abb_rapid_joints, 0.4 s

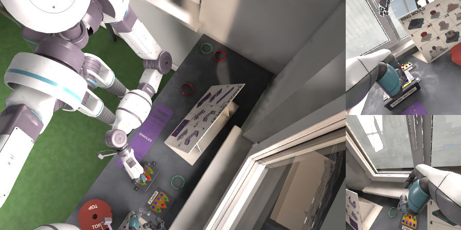R joints -6 126 -44 119 77 36 73, 461 -496 305, 19 68 -71, 97 -26 0, 12, tips 24 35 133, 26 81 135, 9 54 93. L joints 40 2 -94 105 -21 -73 74, 324 -380 68, 21 -28 -94, -82 47 -32, 0, tips 30 -55 100, 26 -61 154, 9 -54 93. Torso joints 548. Camera 513 -391 1420, -9 26 -96, 96 29 -1
T_ROB_R: MoveAbsJ [-6.3,126.1,-43.5,118.5,77.4,36.5,73.4], vmax, fine, tool0;
T_ROB_R: g_MoveTo 11.7;
T_ROB_R: Set_thumb [24.3,35.5,132.9];
T_ROB_R: Set_index [25.9,80.7,135.2];
T_ROB_R: Set_middle [8.8,54.4,92.9];
T_ROB_L: MoveAbsJ [40.3,1.8,-93.5,105.2,-21.2,-73.3,74.1], vmax, fine, tool0;
T_ROB_L: g_MoveTo 0.0;
T_ROB_L: Set_thumb [29.8,-54.9,99.9];
T_ROB_L: Set_index [25.7,-61.2,154.0];
T_ROB_L: Set_middle [8.9,-54.0,92.9];
Set_torso [548.1];

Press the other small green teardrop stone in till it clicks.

T_ROB_R: MoveAbsJ [-6.3,126.2,-43.6,118.5,77.4,36.6,73.4], vmax, fine, tool0;
T_ROB_R: g_MoveTo 11.6;
T_ROB_R: Set_thumb [24.5,35.6,132.9];
T_ROB_R: Set_index [25.9,80.9,135.6];
T_ROB_R: Set_middle [8.8,54.4,93.0];
T_ROB_L: MoveAbsJ [42.5,1.4,-91.9,104.0,-18.2,-72.3,73.1], vmax, fine, tool0;
T_ROB_L: Set_thumb [29.9,-55.2,99.3];
T_ROB_L: Set_index [25.9,-59.2,153.2];
T_ROB_L: Set_middle [8.9,-54.0,92.8];
